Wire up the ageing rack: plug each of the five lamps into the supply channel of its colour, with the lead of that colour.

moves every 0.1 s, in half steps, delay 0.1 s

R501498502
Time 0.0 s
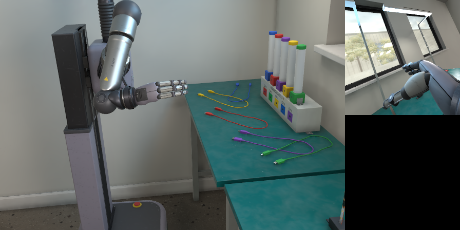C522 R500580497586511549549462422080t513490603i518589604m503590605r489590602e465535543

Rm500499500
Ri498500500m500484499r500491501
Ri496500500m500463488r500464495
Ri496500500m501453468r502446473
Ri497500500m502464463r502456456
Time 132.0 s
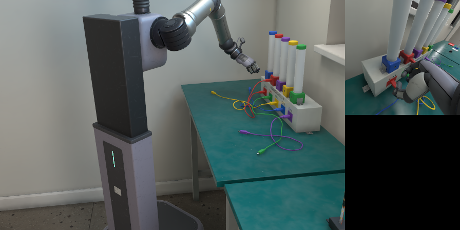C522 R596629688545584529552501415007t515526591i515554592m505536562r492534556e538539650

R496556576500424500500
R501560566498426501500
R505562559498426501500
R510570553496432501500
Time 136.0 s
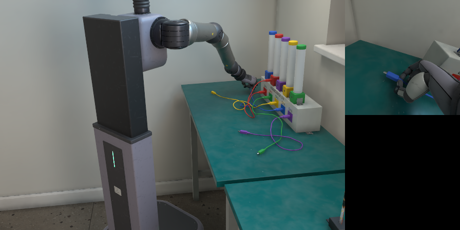C522 R597658717509586551598500482000t515530590i516545592m505537556r492535550e542570651

hold
hold
hold
R487482497
R472464497
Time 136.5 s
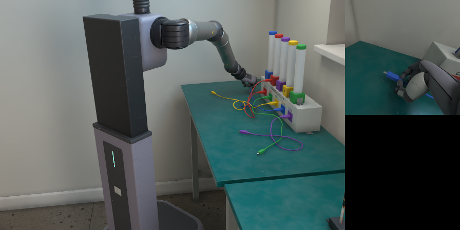C522 R597657717509586551598500482000t515530590i516545592m505537556r492535550e542570651

R453438494500502500500
R441420487500506500500e492394502
R443408474500524500500t500503499e496392493
R458408460498542501500t500504499i501496498m500500499r500500499e496404486
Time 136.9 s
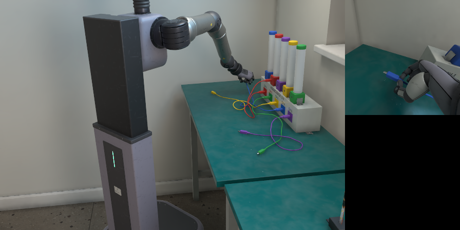C522 R591649716510586551598500481000t515530590i516545592m505537556r492535550e539557653

R475420445496560501500t500505498m500501498r500501498
R487434435495572503500i501495497
R495450429495578503500t501506497i501494497m500501498r500501498
R501464425495582503500t501507497
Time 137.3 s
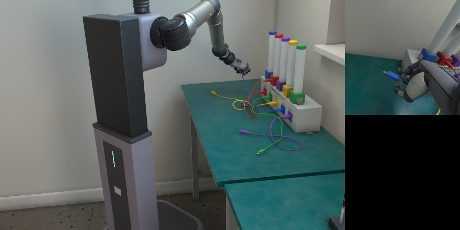C522 R586635708524586545588500453000t514530590i516545592m505537555r492535549e539543651

R502476425497582503500i501494497m500500498
R502488423497582505500
R502498423497580505500
R504506422497580505500
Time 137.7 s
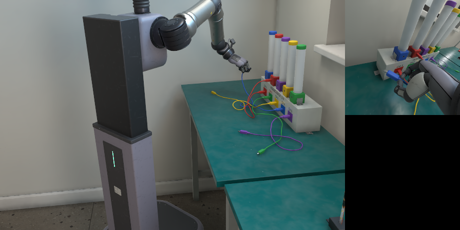C522 R588630693541587525551500414000t515530590i516545592m505538553r492536547e541543649

R511514427497576505500t501505498i501495498
R522518434499570504500t500503499i500497499m500500501
R534516456499550502500m500500502r500500501
R541510476i501496498m500500503r500499502
